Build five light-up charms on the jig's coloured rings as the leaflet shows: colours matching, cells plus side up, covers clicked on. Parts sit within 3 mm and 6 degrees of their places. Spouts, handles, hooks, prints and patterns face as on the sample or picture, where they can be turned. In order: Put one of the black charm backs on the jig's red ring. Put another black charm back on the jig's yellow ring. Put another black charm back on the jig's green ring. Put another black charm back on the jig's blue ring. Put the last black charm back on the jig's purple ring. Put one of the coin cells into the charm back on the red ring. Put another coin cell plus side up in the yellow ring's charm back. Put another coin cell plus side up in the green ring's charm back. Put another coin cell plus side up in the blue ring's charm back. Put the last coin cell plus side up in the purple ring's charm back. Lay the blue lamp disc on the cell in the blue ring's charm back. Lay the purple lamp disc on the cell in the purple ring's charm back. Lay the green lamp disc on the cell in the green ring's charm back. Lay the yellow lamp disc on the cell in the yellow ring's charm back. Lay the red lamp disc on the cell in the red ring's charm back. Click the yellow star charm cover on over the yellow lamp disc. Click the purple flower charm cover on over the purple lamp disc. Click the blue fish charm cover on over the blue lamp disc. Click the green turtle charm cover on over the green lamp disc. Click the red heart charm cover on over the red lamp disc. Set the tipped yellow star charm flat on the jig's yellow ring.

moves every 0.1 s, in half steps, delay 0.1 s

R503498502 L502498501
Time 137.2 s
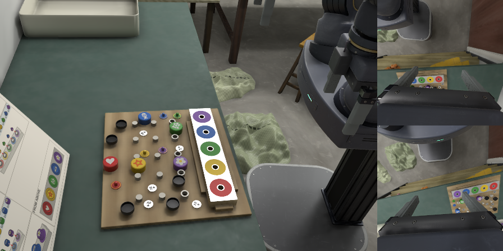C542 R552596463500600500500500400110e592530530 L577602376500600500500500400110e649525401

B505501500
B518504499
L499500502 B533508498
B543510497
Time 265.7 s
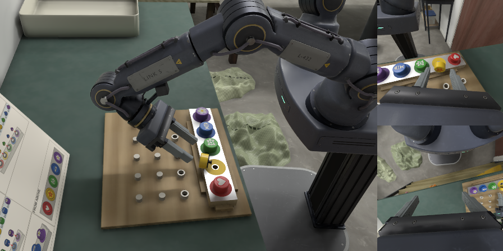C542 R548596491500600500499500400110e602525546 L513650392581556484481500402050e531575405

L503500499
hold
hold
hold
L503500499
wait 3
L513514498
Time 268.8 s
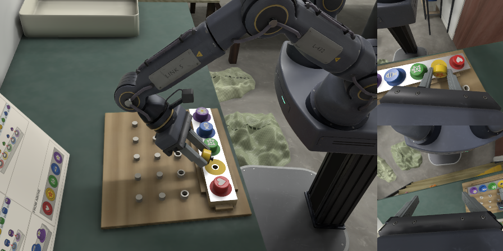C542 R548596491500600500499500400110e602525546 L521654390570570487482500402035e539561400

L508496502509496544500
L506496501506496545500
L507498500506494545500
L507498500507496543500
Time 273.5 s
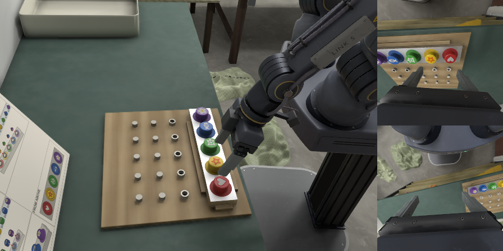C542 R548596491500600500499500400110e602525546 L527643380468595499503500400090e596528385

L505458447502486464500
L504460449504488465500
L505466456503490471500
L505474468500492479500
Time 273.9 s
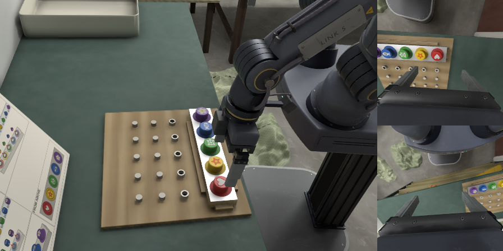C542 R548596491500600500499500400110e602525546 L527634369493600500512501401110e593529385

L505486484500496488500
L503494495500498496500
hold
hold
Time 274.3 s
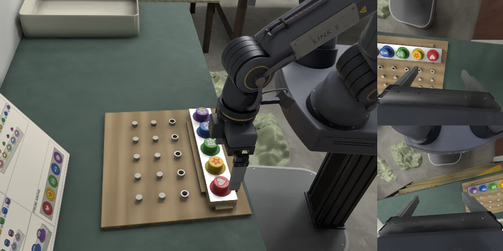C542 R548596491500600500499500400110e602525546 L528632366500600500515500401110e590530384

hold
hold
hold
hold
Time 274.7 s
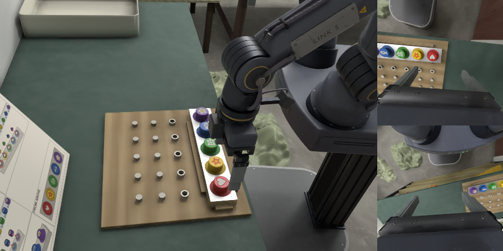C542 R548596491500600500499500400110e602525546 L528632366500600500515500401110e590530384

hold
hold
hold
hold
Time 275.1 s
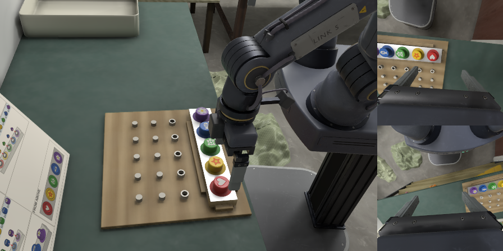C542 R548596491500600500499500400110e602525546 L528632366500600500515500401110e590530384

done
